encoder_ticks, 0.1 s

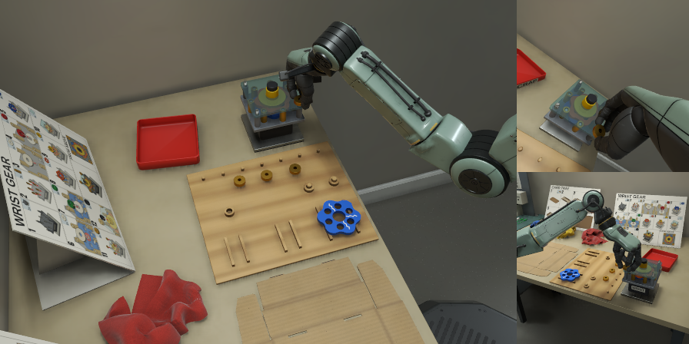R joints 3 18 100 -24 -89 35, 664 -94 962, 0 0 -100, 72 -69 0, 18, tips 15 36 148, 31 74 149, 8 72 149, -13 52 68. Torso joints 720. Base. Camera 263 716 1786, 34 -53 -77, -85 -52 -2
2078,2257,3188,1780,1035,2449,18,15,36,148,31,74,149,8,72,149,-13,52,68,720,0,0,2048

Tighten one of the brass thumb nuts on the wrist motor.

2076,2260,3186,1779,1034,2452,19,16,36,148,31,75,149,8,72,149,-13,52,68,720,0,0,2048
